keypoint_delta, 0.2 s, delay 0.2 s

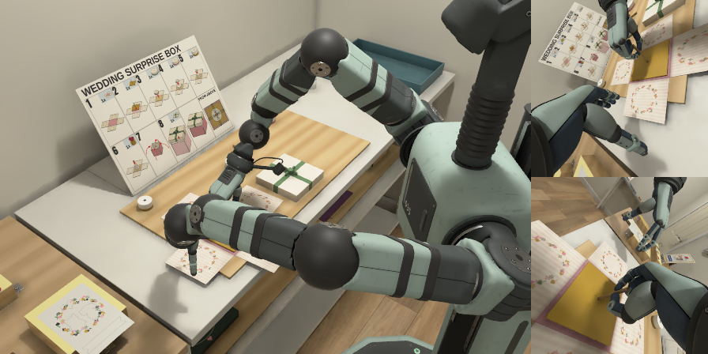R -83 821 895, -5 100 -4, -67 -6 -74, 0, tips 15 29 91, 16 46 93, 5 36 59, -9 34 53. L -150 788 739, 0 100 0, 30 0 -95, 81, tips 13 10 103, 18 -89 104, 3 -89 105, -11 -90 102. Base. Camera 880, 1 62 78, 100 -1 0

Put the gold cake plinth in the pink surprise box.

R500500500507501508493500492t500491500i499511499m500500501r500500501 L500500500 B500500500
